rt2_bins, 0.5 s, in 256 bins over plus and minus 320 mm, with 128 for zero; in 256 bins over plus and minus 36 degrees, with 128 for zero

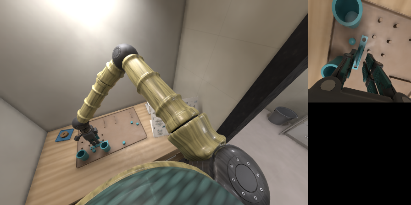R 678 98 82, 0 0 -100, 99 -17 0, 28. Base. Head -36 43. Camera 118 -48 828, 59 -42 -68, -58 -81 0

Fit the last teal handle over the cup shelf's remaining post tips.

0 128 127 118 128 128 128 191 128 128 128 128 128
